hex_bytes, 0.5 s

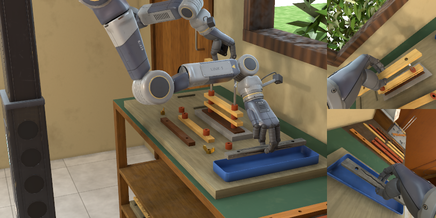R 285 580 1338, 0 100 3, 37 3 -93, 19, tips 16 28 124, 23 63 125, 6 62 125, -10 43 56, -22 42 51. L 196 424 1686, -1 100 1, -95 0 -32, 19, tips 15 -29 124, 24 -64 125, 6 -63 125, -10 -43 56, -22 -42 51. Base. Camera 675, -1 32 95, 100 2 0

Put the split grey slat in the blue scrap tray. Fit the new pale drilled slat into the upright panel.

8037FC9BD8007FF7E4F468008008008008008008008008008008008008008008008047FB8B17FC7FE7E3F5080080080080B7F27FE7FA8057F3800800800800800800800800800
